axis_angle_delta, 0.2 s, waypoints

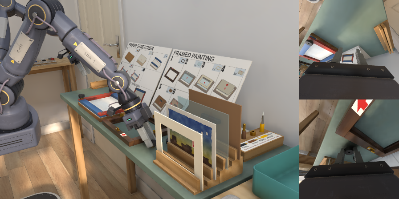R 433 -595 19, 28 -33 -90, 77 64 0, 28. L 487 143 124, 30 -32 -90, 71 70 -1, 42. Base. Camera -2 -1338 440, 48 82 -31, 85 -52 -5

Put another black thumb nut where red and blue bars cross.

right position: 0.0 0.1 0.3; rotation: -0.39 -0.92 -0.05 0.1; gripper: 0.0
base: 0.0 0.0 0.0
